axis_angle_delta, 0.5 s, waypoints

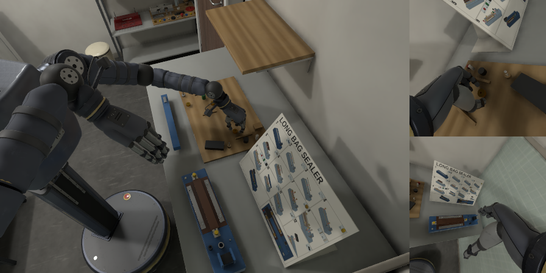R 440 29 439, 0 0 -100, 100 0 0, 96, tips 15 -12 123, 21 106 124, 4 106 125, -13 107 122, -28 104 102. L 584 443 34, 0 0 -100, -99 13 0, 19, tips 14 -23 125, 15 -71 126, 7 -43 74, -10 -40 66, -22 -39 59. Camera 728 -245 931, -24 55 -80, 95 30 -8

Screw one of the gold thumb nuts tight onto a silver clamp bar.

right position: 0.0 0.0 0.0
left position: 0.0 0.0 -0.8; rotation: 0.22 -0.52 0.83 0.1; gripper: 1.4; thumb: 0.0 -0.6 0.0; index: 0.0 0.5 0.0; middle: 0.0 -0.1 0.0; ring: 0.0 0.0 0.0; little: 0.0 0.0 0.0
